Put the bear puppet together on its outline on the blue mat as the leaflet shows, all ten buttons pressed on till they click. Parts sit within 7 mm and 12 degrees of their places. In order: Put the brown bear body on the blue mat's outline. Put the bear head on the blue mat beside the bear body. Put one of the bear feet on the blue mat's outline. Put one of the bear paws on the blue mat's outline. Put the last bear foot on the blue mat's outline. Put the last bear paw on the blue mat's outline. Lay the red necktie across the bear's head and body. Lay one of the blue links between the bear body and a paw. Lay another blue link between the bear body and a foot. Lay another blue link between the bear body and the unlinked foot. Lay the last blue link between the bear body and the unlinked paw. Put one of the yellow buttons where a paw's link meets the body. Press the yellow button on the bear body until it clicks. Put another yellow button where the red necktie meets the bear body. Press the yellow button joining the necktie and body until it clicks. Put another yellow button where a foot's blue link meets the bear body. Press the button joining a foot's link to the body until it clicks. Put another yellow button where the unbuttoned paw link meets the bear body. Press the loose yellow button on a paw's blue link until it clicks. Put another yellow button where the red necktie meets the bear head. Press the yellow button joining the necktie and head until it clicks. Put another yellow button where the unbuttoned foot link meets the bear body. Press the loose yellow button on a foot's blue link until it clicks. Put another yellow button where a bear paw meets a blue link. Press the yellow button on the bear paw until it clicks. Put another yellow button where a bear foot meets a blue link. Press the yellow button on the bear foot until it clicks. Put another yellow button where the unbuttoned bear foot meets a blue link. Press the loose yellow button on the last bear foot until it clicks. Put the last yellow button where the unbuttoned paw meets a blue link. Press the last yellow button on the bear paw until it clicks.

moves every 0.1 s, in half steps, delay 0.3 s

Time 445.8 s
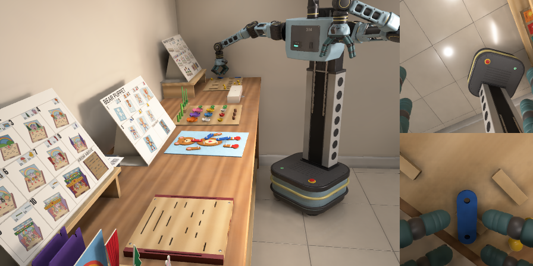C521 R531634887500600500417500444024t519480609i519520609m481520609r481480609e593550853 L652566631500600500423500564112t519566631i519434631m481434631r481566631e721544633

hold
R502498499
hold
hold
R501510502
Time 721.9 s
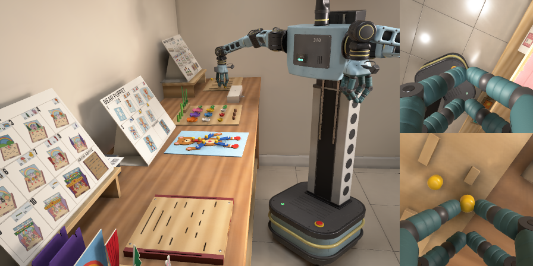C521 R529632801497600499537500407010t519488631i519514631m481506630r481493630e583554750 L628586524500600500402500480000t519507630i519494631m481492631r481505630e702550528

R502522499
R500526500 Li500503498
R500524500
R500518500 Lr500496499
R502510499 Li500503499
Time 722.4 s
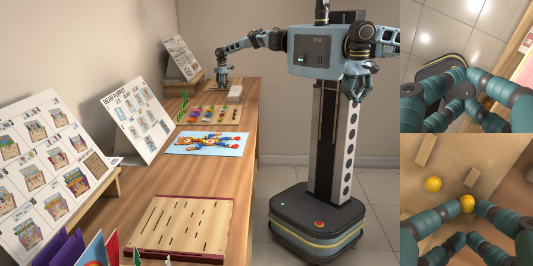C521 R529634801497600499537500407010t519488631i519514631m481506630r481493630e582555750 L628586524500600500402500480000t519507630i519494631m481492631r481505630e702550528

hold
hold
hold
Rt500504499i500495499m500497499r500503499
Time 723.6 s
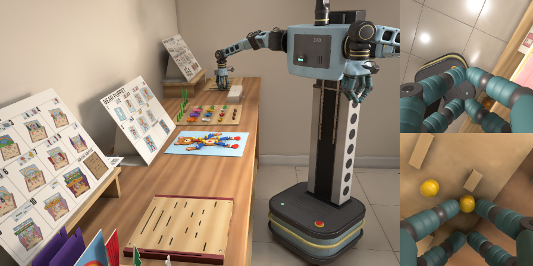C521 R529637801497600499537500407014t519486631i519516631m481509630r481491630e581557749 L628586524500600500402500480000t519507630i519493630m481492631r481505631e702550528

Li500504498
Rt500499500i500499500m500499499r500501499 Lr500497498
Rt500503499i500494499m500495498r500505498
hold
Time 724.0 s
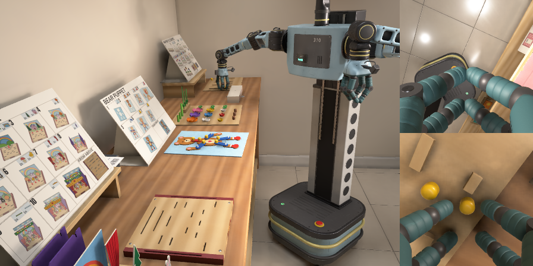C521 R530637801497600499537500407026t519480631i519522631m481517631r481483631e581557749 L628586524500600500402500480000t519507630i519493630m481492631r481505631e702550528

Li500504499
R503500501m500497499r500503499
R502498499
Rm500498500r500502500
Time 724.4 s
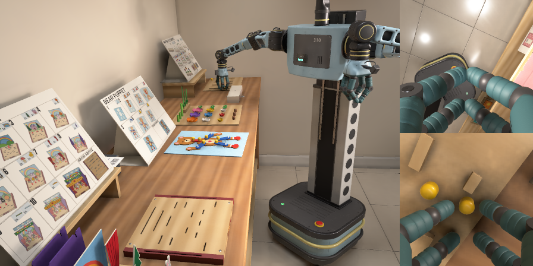C521 R530637801497600499537500407022t519482630i519519630m481514630r481486630e581557749 L628586524500600500402500480000t519507630i519494630m481492631r481505630e702550528

R502498499t500501500
Ri500498500
Rt500502502i500498502m500499502r500501502
Li500503498
Rt500502501i500498501m500498501r500501501
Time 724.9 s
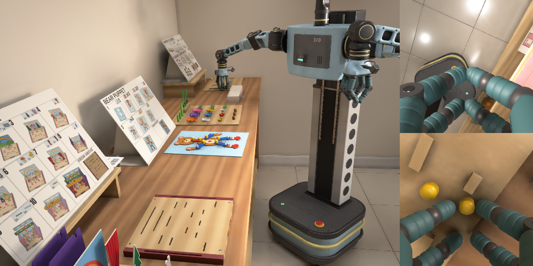C521 R530637801497600499537500407018t519482630i519517630m481511629r481489629e581557750 L628586524500600500402500480000t519507630i519494631m481492631r481505630e702550528

Rt500505500i500495500m500496500r500504500
Rt500506500i500494500m500495500r500504500
R500502500
Rt500500499i500499499m500496500r500504500
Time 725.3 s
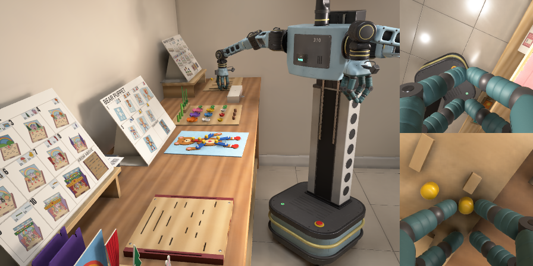C521 R530637801497600499537500407015t519484631i519515631m481510631r481489631e581557750 L628586524500600500402500480000t519507630i519493630m481492631r481505630e702550528

Rt500504498i500495498m500498499r500502499
Rt500506498i500492497m500495498r500505498
Rm500495497
hold
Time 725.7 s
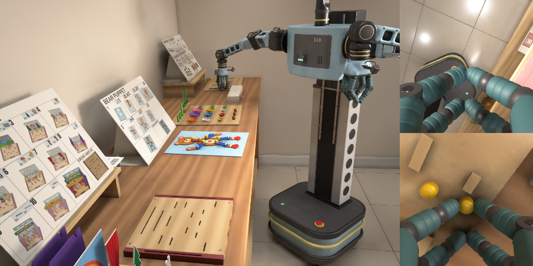C521 R530637801497600499537500407012t519486632i519514632m481507631r481493631e581557750 L628586524500600500402500480000t519507630i519493630m481492631r481505630e702550528

hold
R500498500
R500494500
R500484500
R500474500
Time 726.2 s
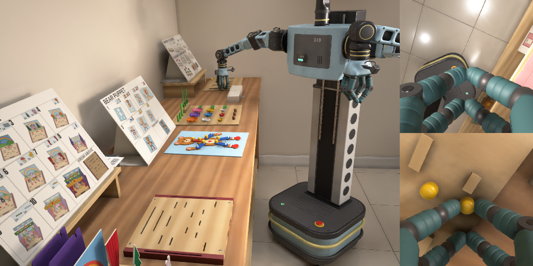C521 R530637801497600499537500407011t519488631i519514632m481506630r481493631e581557749 L628586524500600500402500480000t519507630i519493630m481492631r481505630e702550528

R502468499
R502470499
R502478499
Lr500496499
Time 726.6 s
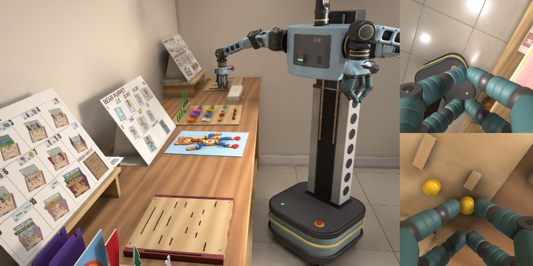C521 R530634801497600499537500407011t519487631i519514632m481506630r481493631e582556750 L628586524500600500402500480000t519507630i519493630m481492631r481505630e702550528

hold
hold
hold
R499492487
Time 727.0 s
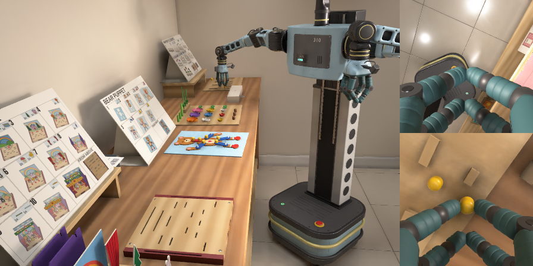C521 R530631801497600499537500407011t519487632i519514632m481506630r481493631e583554750 L628586524500600500402500480000t519507630i519493630m481492631r481505631e702550528

R498486471
R495474444500496500500
R492466417500492500500
R488466382500482500500e559454503
R484470353498472501500e555458500
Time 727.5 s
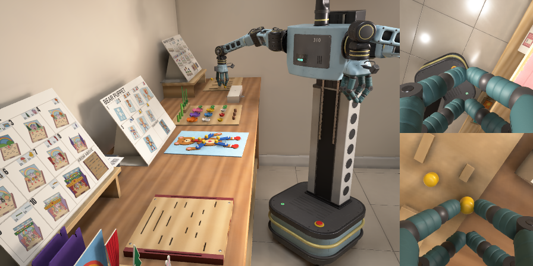C521 R529630798497600499537500407011t519487632i519514632m481506630r481493631e584552750 L628586524500600500402500480000t519507630i519493630m481492631r481505631e702550528

R481478334498464501500e544464498
R480484325497458499500e528468496
R480488320497458499500e509476496
R480492320497456499500e493482497 Li500504499r500497498
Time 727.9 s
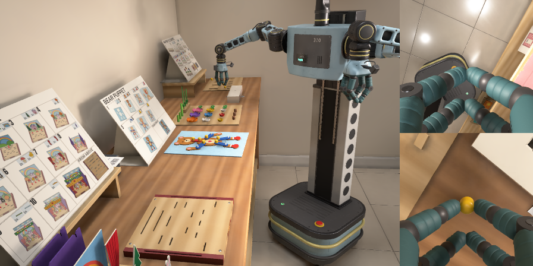C521 R527625780497600500546501411011t519487632i519514632m481506630r481493631e593545751 L628586524500600500402500480000t519507630i519493630m481492631r481505631e701550528

R481492319497458499500e480492499
R481494319497456499500
R480494320497456499500
R480496320497456499500
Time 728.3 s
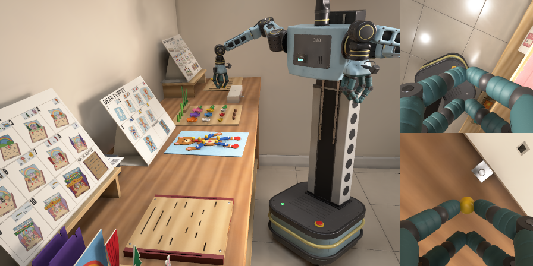C521 R524623752497600499565501424011t519487632i519514632m481506630r481493631e596540750 L628586524500600500402500480000t519507630i519493630m481492631r481505631e701550528

R480498320497458499500e419520493
R480498320497458499500e406528487
R480498320497458499500e393536478
R481498322497458499500e383540466
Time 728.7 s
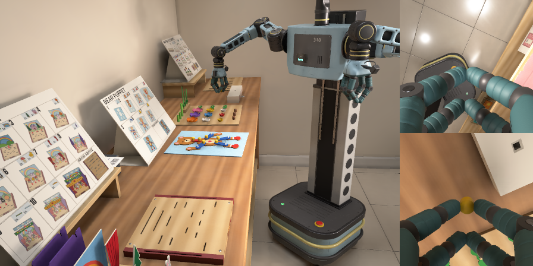C521 R520622723498600499582501442011t519487632i519514632m481506630r481493631e589539750 L628586524500600500402500480000t519507630i519494631m481492631r481505630e702550528

R481500322498458501500
R481500322498458501500
R481500322498456501500
R481500322498458501500
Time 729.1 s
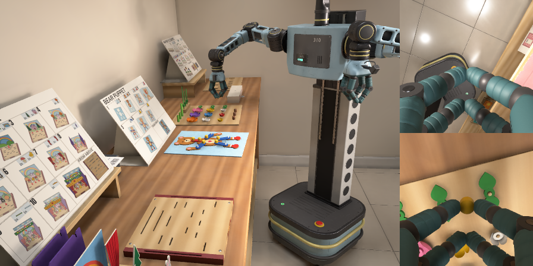C521 R517622694499600498593500463011t519487632i519514632m481506630r481493631e573544747 L628586524500600500402500480000t519507630i519494631m481492631r481505630e702550528

R482502324498458501500
R482502324498458501500e392548372
R481504322498458501500e404540362
R481504322498458501500
